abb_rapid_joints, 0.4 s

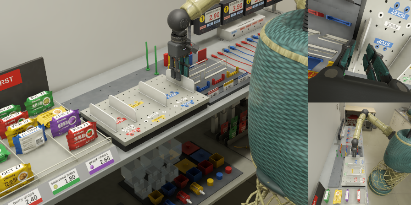R joints 118 33 58 118 -76 -66 -102, 626 -60 59, 0 -1 -100, 4 100 -1, 32. Torso joints 612. Camera -571 1155 975, 64 -57 -52, -68 -73 -4
MoveAbsJ [117.6,32.6,57.6,117.9,-76.0,-65.8,-102.0], vmax, fine, tool0;
g_MoveTo 31.6;
Set_torso [612.0];

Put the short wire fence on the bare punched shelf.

MoveAbsJ [121.5,34.0,58.6,117.9,-71.8,-68.3,-95.8], vmax, fine, tool0;
g_MoveTo 31.9;
